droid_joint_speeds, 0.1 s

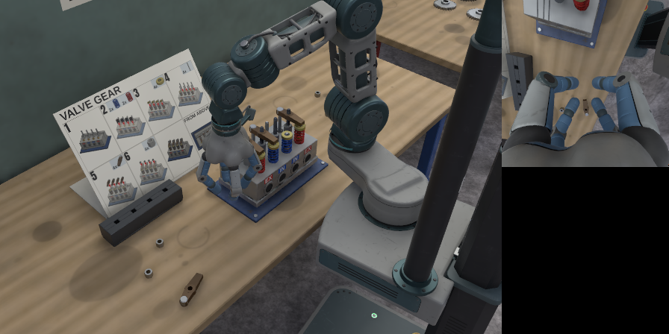R joints 25 -85 3 114 0 63 -80, 368 210 176, -1 -1 -100, -77 63 0, 40, tips 0 -29 157, 29 0 157, 0 29 158, -29 0 158. Torso joints 587. Base. Camera -172 883 996, 43 -61 -67, -82 -58 -1

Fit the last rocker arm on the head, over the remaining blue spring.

[-0.15, -0.18, 0.76, -0.64, -0.05, -0.09, 0.20, 0.75, 0.000, 0.000, 0.000, 0.000, 0.000, 0.000, 0.000, 0.000, 0.000, 0.000, 0.000, 0.000, 0.014, 0.000, 0.000, 0.00]
